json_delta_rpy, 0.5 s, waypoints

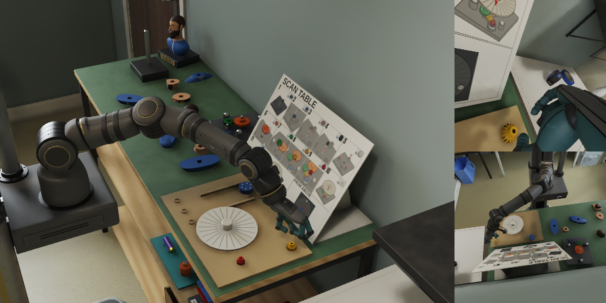R 520 -442 49, 1 0 -100, 51 -86 0, 19, tips 13 18 90, 14 62 91, 5 37 62. Base. Camera -102 -1350 1037, 36 75 -56, 90 -44 0

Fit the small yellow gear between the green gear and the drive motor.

{"arm": {"position": {"x": 0.0, "y": 1.7, "z": -44.7}, "grip": 0.23, "thumb": {"thumb_x": 0.1, "thumb_y": 0.1, "thumb_z": -0.5}, "index": {"index_x": 0.0, "index_y": 0.1, "index_z": 0.1}, "middle": {"middle_x": -0.5, "middle_y": 0.0, "middle_z": -0.4}}, "base": {"forward": -0.1, "left": -0.1, "turn_left": 0.0}}
